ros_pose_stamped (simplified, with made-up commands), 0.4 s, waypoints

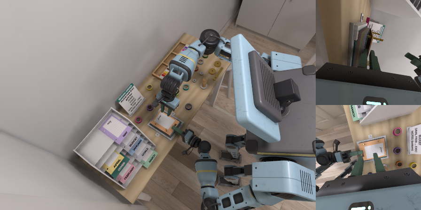R 545 -41 214, 11 23 -97, 91 -42 0, 30. L 500 -16 47, 88 -46 -7, 7 -2 100, 8. Base. Camera 417 404 1224, 16 -42 -89, -98 -18 -9
right_pose: {position: {x: 0.5450, y: -0.0413, z: 0.2137}, orientation: {x: -0.836, y: -0.533, z: -0.108, w: 0.069}}
right_gripper: {position: 0.0300}
left_pose: {position: {x: 0.4998, y: -0.0156, z: 0.0475}, orientation: {x: 0.623, y: 0.385, z: 0.347, w: 0.586}}
left_gripper: {position: 0.0080}
base: {forward: 0.0000, left: 0.0000, turn_left: 0.000}

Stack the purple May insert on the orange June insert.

right_pose: {position: {x: 0.5447, y: -0.0414, z: 0.2137}, orientation: {x: -0.836, y: -0.533, z: -0.108, w: 0.069}}
left_pose: {position: {x: 0.4719, y: 0.0016, z: 0.0498}, orientation: {x: 0.623, y: 0.385, z: 0.347, w: 0.586}}
left_gripper: {position: 0.0090}
base: {forward: -0.0001, left: 0.0002, turn_left: 0.000}
